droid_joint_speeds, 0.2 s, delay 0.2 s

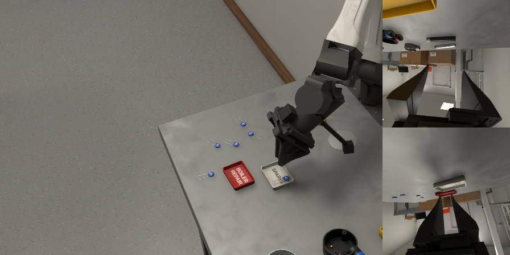R joints 36 -8 140 10 122 34, 359 -171 42, 73 -13 -67, 17 99 -1, 22. L joints -18 -54 146 35 64 -28, 285 315 137, 82 -19 -55, 32 94 14, 75. Camera 685 635 960, -13 -73 -67, -94 30 -14

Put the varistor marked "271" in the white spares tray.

[-0.48, 0.00, -0.07, 0.35, 0.23, 0.42, 0.64, 0.00, 0.00, 0.00, 0.00, 0.00, 0.00, 0.00]
